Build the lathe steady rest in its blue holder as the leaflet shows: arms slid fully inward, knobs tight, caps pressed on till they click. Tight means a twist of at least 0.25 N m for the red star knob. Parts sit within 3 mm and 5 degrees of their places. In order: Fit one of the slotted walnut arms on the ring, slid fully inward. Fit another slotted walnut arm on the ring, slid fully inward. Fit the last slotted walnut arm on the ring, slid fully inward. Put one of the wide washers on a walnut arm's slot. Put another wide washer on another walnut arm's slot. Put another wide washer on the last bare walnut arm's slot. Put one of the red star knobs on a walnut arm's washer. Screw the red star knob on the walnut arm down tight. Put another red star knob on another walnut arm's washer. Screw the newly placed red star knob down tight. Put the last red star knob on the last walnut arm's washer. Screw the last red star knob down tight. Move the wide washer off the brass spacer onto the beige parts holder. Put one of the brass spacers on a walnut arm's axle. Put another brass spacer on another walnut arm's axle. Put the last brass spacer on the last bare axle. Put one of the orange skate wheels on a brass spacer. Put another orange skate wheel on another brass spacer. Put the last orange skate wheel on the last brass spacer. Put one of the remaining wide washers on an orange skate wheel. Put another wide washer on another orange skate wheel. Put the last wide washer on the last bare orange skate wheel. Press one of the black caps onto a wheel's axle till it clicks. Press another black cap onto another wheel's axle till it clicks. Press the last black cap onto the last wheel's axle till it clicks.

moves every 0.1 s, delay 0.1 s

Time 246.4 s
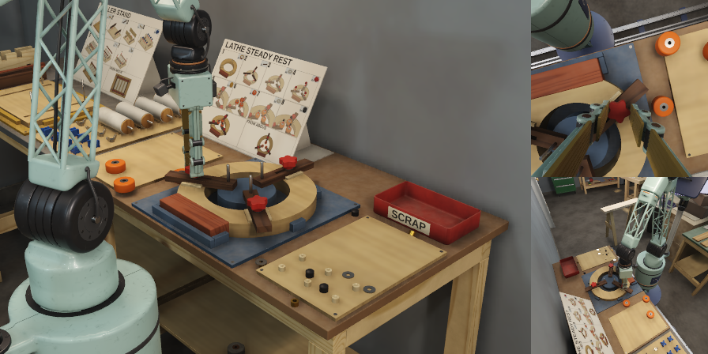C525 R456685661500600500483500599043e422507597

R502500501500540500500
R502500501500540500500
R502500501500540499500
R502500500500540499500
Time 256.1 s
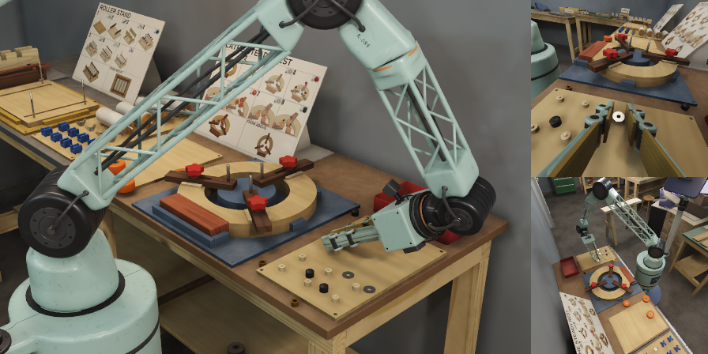C525 R538700592438553557568500573024e525557550

R500500500
hold
R500500500499500499510
hold
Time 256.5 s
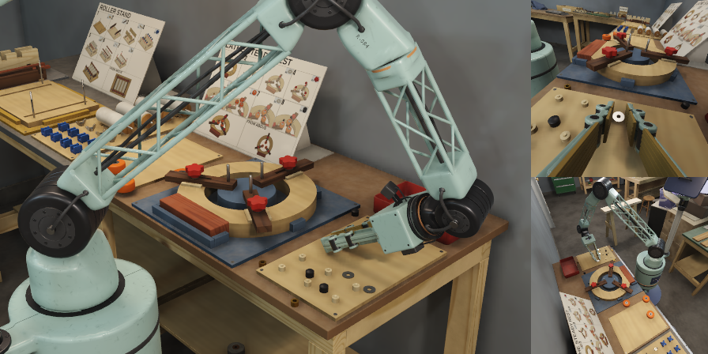C525 R538701592439554558569500573024e524557549

R500500500500500500500
hold
R500499500500500500496
R500491500
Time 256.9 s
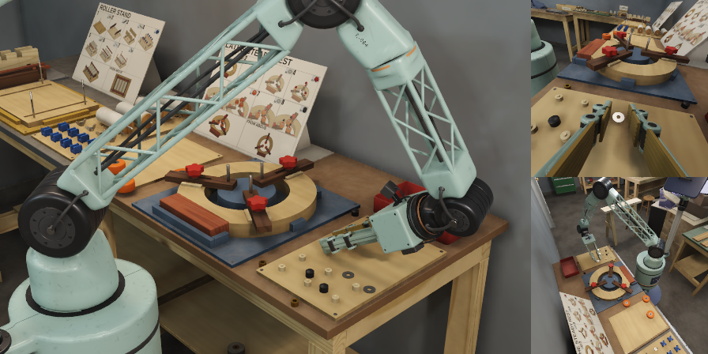C525 R538701592439554558569500573034e524557550

R500484500500499498500
R502482501500496494500
R504484502501493490500
R506487503501490489500
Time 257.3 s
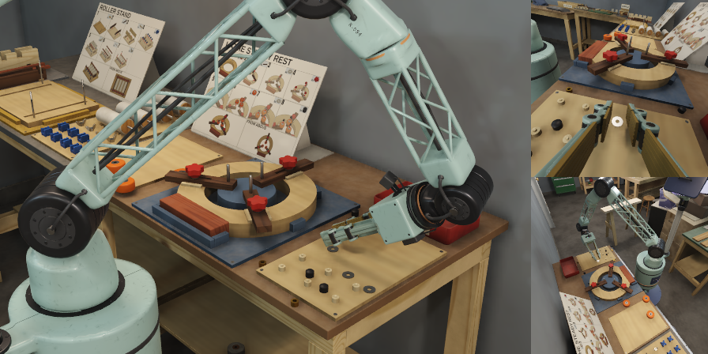C525 R539695592440557556567497574030e519552551

R508488504500490488500
R511491505499490488500
R511492506500489489500
R514496507500489489500
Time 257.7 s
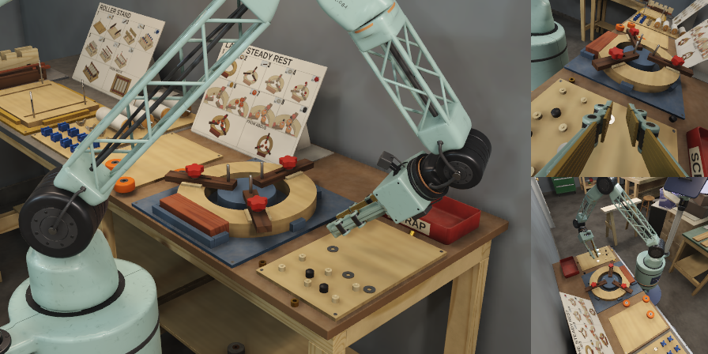C525 R543689594444568547551485584030e511543558

R515496507500489489500
R516497508499489489500
R517499509499489490500
R518499509499489490500
